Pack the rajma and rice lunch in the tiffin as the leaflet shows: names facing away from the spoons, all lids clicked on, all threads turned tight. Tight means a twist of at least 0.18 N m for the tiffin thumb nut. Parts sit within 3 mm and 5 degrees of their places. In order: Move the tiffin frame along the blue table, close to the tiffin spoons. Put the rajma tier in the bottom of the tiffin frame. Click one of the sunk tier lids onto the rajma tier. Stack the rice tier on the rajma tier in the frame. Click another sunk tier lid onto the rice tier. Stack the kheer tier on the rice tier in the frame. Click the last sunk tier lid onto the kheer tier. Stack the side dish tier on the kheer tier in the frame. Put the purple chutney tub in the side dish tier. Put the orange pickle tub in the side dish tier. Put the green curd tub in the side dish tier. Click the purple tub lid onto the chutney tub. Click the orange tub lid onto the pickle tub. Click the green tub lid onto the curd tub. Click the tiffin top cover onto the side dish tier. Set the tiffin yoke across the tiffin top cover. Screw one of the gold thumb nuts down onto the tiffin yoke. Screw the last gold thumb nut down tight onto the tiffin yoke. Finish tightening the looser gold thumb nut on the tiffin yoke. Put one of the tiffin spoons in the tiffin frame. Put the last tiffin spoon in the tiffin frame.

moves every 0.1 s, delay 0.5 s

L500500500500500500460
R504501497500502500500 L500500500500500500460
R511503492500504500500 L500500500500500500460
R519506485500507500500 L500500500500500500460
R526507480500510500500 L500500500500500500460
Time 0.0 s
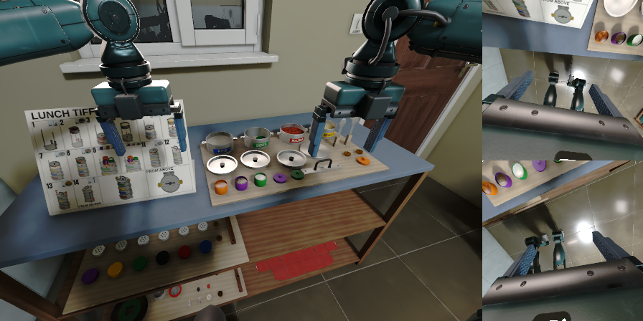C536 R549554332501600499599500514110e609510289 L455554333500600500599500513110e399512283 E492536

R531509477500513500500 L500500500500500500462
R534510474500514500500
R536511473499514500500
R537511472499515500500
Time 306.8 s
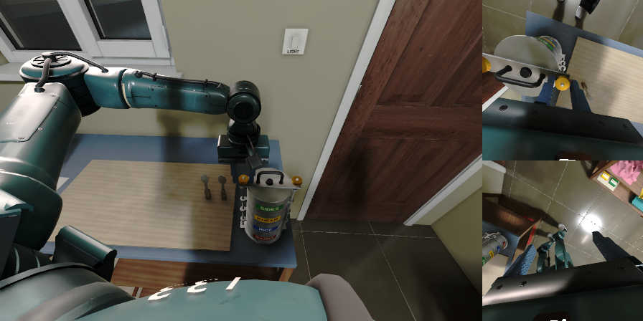C543 R612563251499600499563500422110e627541186 L501596334500600500402500482031e426533331 E523543

L500500500500447500500
L500500500499447500500
L500499500499446500500
L500500500500446500500e500496500
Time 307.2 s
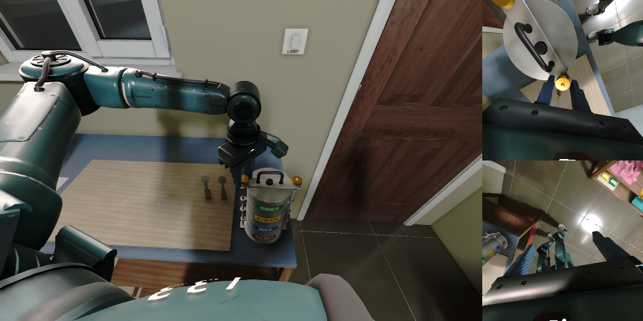C543 R612563251499600499563500422110e627541186 L501596334500600500443500418031e426532331 E523543

L500500500500447500500
L500500500500447500500
L500500500500447500500e501498500
L500500500500447500500
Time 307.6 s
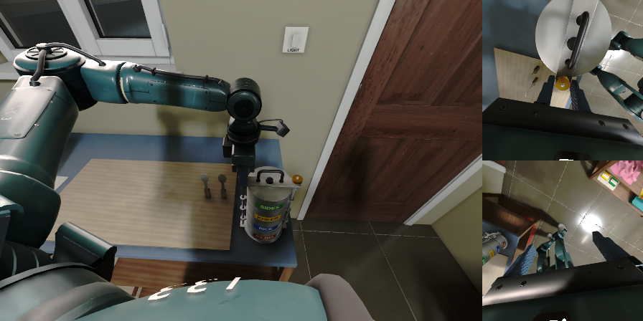C543 R611561251499600499563500422110e627540186 L501595334500600500507500400031e426530331 E523543

L500500500500447500500
L500500500500446500500e499495499
L500500500500447500500
L500500500500447500500
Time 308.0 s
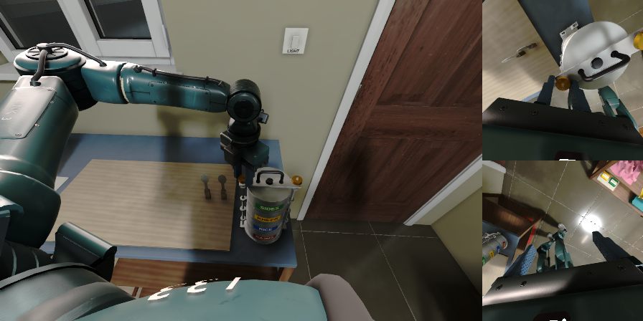C543 R612562251499600499563500422110e627541186 L501595334500600500582500442031e426530331 E523543

L500499500500447500500
L500500500500447499500e499495499
L500500500500446499500
L500500500500450500500
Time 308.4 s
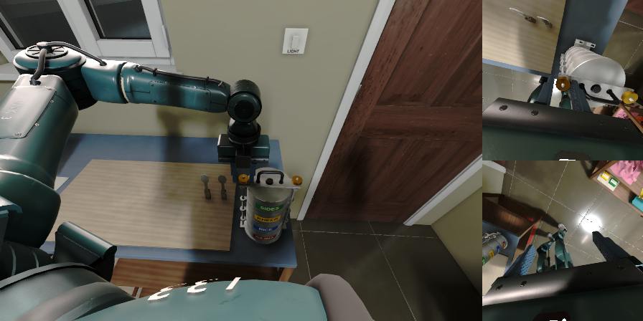C543 R611562251499600499563500422110e627541186 L501595334500600500599500516031e427528331 E523543

L500500500500468500500
hold
hold
L500500500500500500469
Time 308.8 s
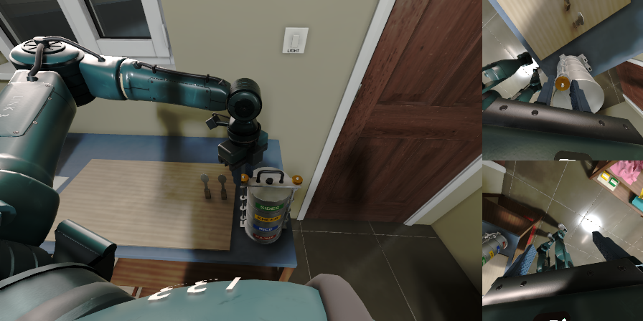C543 R612562251500600499563500422110e627541186 L501595334500600500559500581031e427527330 E523543

hold
hold
hold
L500500501500504500500
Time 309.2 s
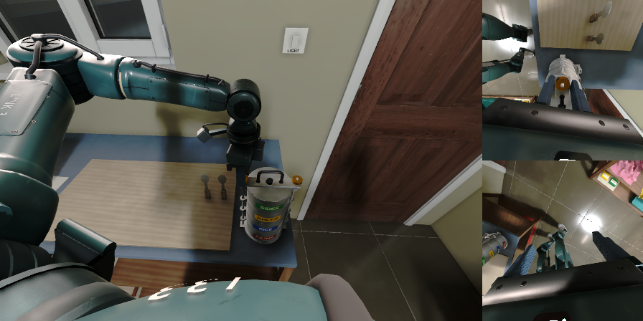C543 R612562251499600499563500422110e627541186 L501595334500600500524500597031e427527330 E523543

L500500501500522500500
L500500500500541500500
L500500500500551500500e500500500
L500500500500553500500
